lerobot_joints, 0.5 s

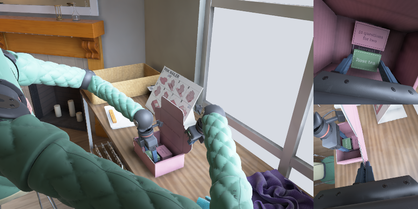R joints 62 49 -72 109 90 -65 -37, 730 -117 173, 1 54 -84, 100 -1 0, 2. L joints 61 36 -88 117 52 -85 81, 624 45 36, 17 -1 -98, -2 -100 0, 74. Torso joints 719. Base. Camera 158 -824 796, 44 78 -45, 87 -50 0
{"right_j1.pos": 62.3, "right_j2.pos": 48.9, "right_j3.pos": -71.6, "right_j4.pos": 108.9, "right_j5.pos": 90.5, "right_j6.pos": -65.4, "right_j7.pos": -36.5, "right_grip.pos": 2, "left_j1.pos": 61.0, "left_j2.pos": 36.4, "left_j3.pos": -88.1, "left_j4.pos": 117.4, "left_j5.pos": 51.9, "left_j6.pos": -85.2, "left_j7.pos": 80.7, "left_grip.pos": 67, "t1.pos": 719.5, "forward.pos": 0.0, "left.pos": 0.0, "turn_left.pos": 0.0}

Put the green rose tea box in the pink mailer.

{"right_j1.pos": 62.3, "right_j2.pos": 48.9, "right_j3.pos": -71.6, "right_j4.pos": 108.8, "right_j5.pos": 90.5, "right_j6.pos": -65.4, "right_j7.pos": -36.6, "right_grip.pos": 0, "left_j1.pos": 60.7, "left_j2.pos": 36.5, "left_j3.pos": -88.2, "left_j4.pos": 117.2, "left_j5.pos": 51.5, "left_j6.pos": -84.9, "left_j7.pos": 80.6, "left_grip.pos": 64, "t1.pos": 719.4, "forward.pos": 0.0, "left.pos": 0.0, "turn_left.pos": 0.0}
